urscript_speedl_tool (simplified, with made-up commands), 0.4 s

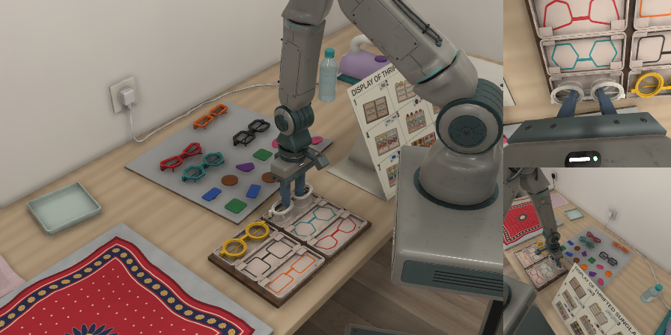R 80 886 1089, 1 100 0, -68 0 -73, 39. Base. Camera 1719, -1 59 81, 100 2 0

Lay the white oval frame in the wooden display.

speedl(in_tool([-0.001, -0.001, 0.033, 0.00, 0.00, 0.01]), a=5)
rq_move(172)
set_base([0.000, 0.000, 0.000])
